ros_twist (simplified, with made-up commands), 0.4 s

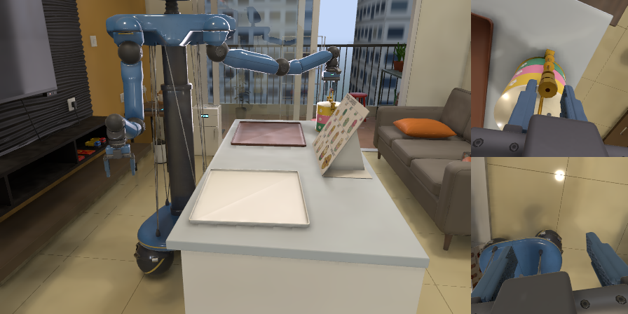R 452 -272 787, 5 0 -100, 0 -100 0, 94. L 15 877 1021, 0 0 -100, 16 99 0, 34. Base. Camera 1934 -31 1361, -93 17 -34, 18 98 -1

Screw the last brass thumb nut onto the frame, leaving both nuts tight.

right_twist: {linear: {x: 0.000, y: 0.000, z: 0.000}, angular: {x: 0.00, y: 0.00, z: 0.00}}
right_gripper: {position: 0.094}
left_twist: {linear: {x: -0.002, y: 0.000, z: 0.001}, angular: {x: 0.00, y: 0.00, z: 1.96}}
left_gripper: {position: 0.034}
cmd_vel: {linear: {x: 0.000, y: 0.000}, angular: {z: 0.000}}
